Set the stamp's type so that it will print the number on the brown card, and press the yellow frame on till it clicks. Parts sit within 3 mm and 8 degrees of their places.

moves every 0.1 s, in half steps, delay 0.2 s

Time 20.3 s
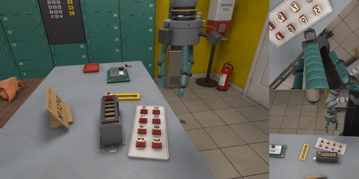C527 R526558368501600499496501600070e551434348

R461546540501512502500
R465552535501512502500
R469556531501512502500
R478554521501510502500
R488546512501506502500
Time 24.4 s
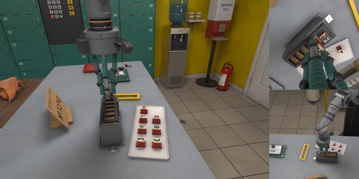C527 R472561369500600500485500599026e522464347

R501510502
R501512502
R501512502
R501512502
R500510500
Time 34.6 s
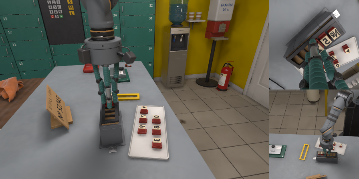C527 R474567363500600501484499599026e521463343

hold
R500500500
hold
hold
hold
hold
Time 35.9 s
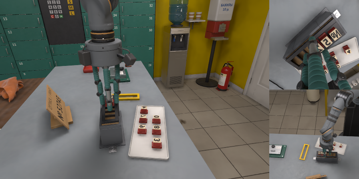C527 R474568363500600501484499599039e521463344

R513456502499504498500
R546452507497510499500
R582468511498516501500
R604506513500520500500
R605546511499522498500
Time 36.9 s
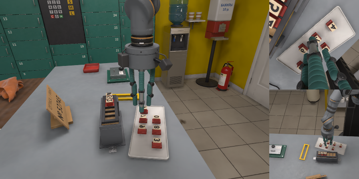C527 R502575366500600499510501599038e531453350

hold
hold
hold
R497514499
R494526499502498499500
R496536498
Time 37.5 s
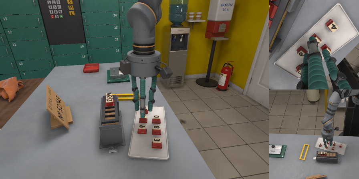C527 R502578366500600499512501599038e530455350

R497536499
R500528500
R500516500500502500483
R500508500
R500502500500498500500
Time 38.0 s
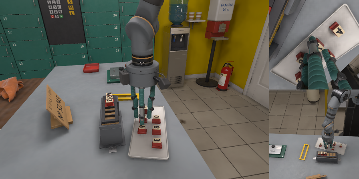C527 R501586366500600500511500599038e526461351

hold
hold
hold
hold
hold
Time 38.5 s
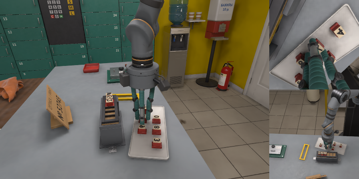C527 R501587366501600500511500599027e526461351

hold
R500484500500500500504
R500464500
R496440498500496500500
R488420496500492500500
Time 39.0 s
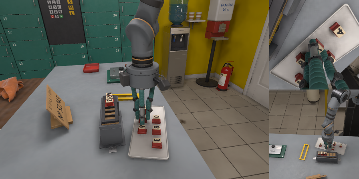C527 R501584366500600500511500599026e527458351

R470410490500486500500
R450410484499482498500
R429422476499480498500
R414444471500482500500
R412476472500482500500
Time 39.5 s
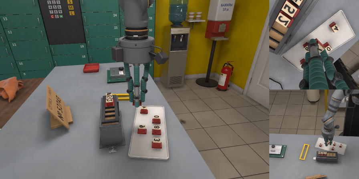C527 R493562363500600500499500600026e531448343

R423504474500484500500
R450524484501490502500
R477530493
R494518499
hold
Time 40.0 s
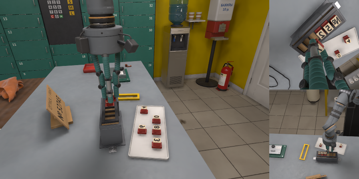C527 R475560357501600500486500599026e523458339

hold
R500502500
hold
R500504500500498500500
R501508502500496500500
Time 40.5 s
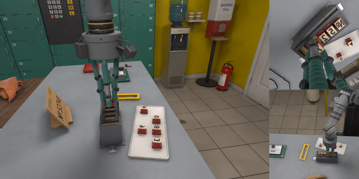C527 R475562357500600500486500599026e523458339

R501510502
R500512500
R500510500
R500510500
R500510500
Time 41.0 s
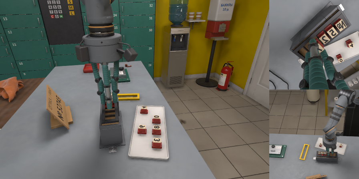C527 R475564357500600500484500599026e522459340

R500510500
R500510500
R500510500
R500510500
R500508500
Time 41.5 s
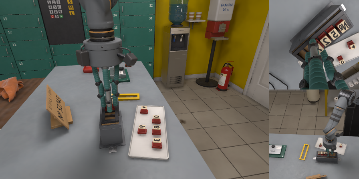C527 R475567357500600500484500599026e521461340

R500504500
hold
hold
R500504500498500501512
hold
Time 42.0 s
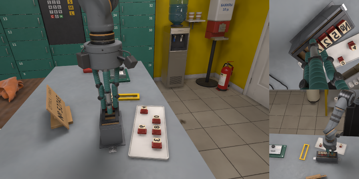C527 R475568357500600500485500599026e521461340

hold
hold
R500494500
R500480500
R501466502500506500500
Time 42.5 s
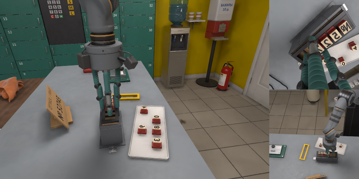C527 R475568357500600500485500599038e521461340

R507458507500528500500
R517460516500554500500
R526472526499574498500
R532484532499586498500
R534492536500592500500
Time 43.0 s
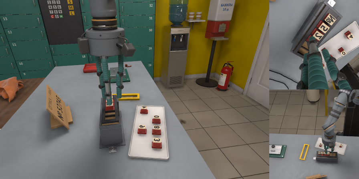C527 R478558361500600500521500598038e525455341

R536498536500600500500
R537502534500602500500
R536506536500604500500
R535510535499606498500
R534512536500610500500
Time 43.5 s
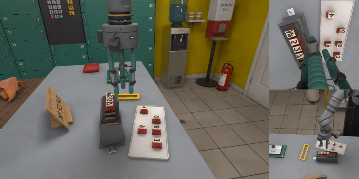C527 R488558370500600500591500542038e530452345

R533516534500610500500
R534518533500606500500
R532522532500604500500
R531528531500606500500
R527532528502600499500
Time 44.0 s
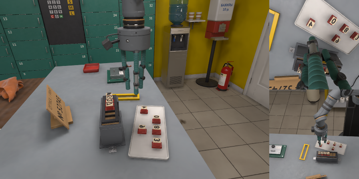C527 R497563379500600499583500445038e534454349

R525536525502596499500
R520540521500592500500
R514542515500584500500
R510542508500568500500
R505536504502546499500
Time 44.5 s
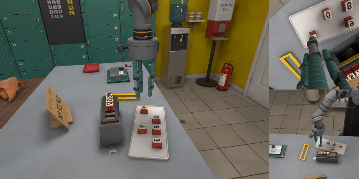C527 R503573386500600499510499401038e534461354

R501520502503522501500
R500506500501506502500
hold
R500498500500500500500
hold
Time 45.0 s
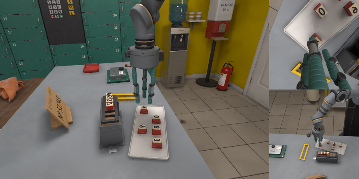C527 R504578386500600500489500401038e534464354

hold
R502512499
R504526500500498500500
R503536501
R500536500
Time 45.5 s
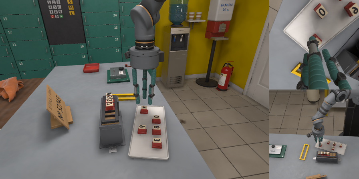C527 R504580386500600500489500401038e534466355

R500528500
R502516499500502500483
R500506500
R500502500500498500500
hold
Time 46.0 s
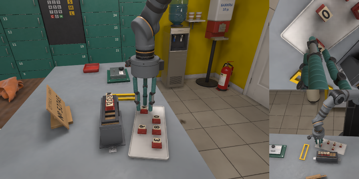C527 R504587386500600500488500401033e532470356

hold
hold
hold
R500500500500500500504
hold
hold
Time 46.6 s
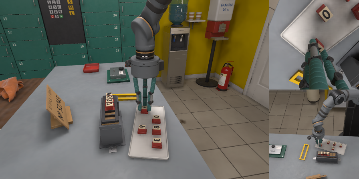C527 R504587386500600499490499401026e532470356

R500480500
R499460498500498500500
R497448495500480500500
R495448491500458500500
R490448487501434497500
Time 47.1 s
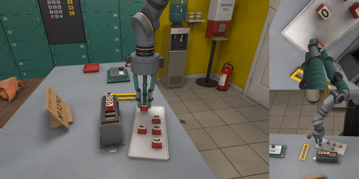C527 R504581386500600500492500400026e534465354

R487450482501416497500
R481454477499404498500
R478458471499396498500
R474462469500394500500
R471466464500390500500
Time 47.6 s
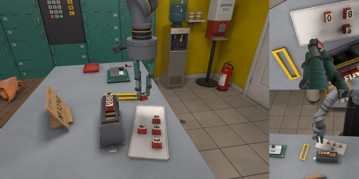C527 R500567381500600500561500421026e534455349

R470472462499388498500
R467476462499386498500
R466480460499384498500
R466482460499386498500
R467486457500386500500
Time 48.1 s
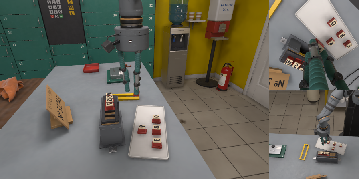C527 R492559371500600501599500514026e531451343

R464490456498390501500
R464494456497396499500
R464500456499400498500
R467508457500406500500
R467514457500414500500
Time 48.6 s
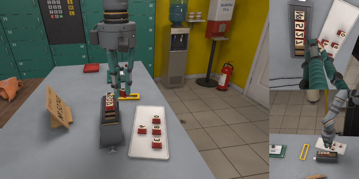C527 R482556359501600500539500592026e527451338

R474522469500444500500
R485528483498474501500
R493520493499490503500
hold
hold
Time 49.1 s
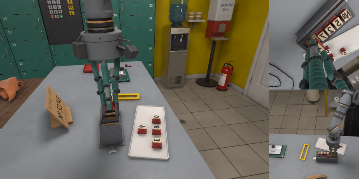C527 R476562351501600500486500599026e523456335

hold
hold
hold
R501504502
R501506502
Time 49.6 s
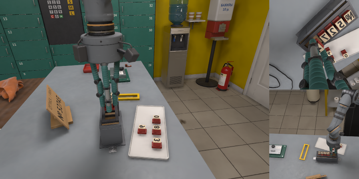C527 R476562351500600500485500599026e523455335

R501510502
R500510500
R500510500
R500510500
R500510500
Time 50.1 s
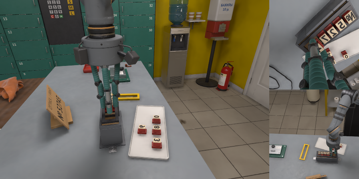C527 R476564351500600500486500599026e522457336

R500510500
R500510500
R500510500
R500510500
R500510500
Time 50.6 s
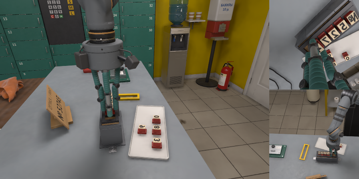C527 R476566351500600500485500599026e521458336

R500506500
hold
R500504500
R500504500499498498500
R500500500500500500500
hold
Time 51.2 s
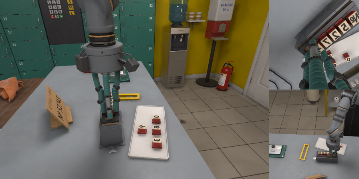C527 R476568351500600500485500599026e521459336

R500500500500500500500
hold
hold
hold
R500500500500500500512
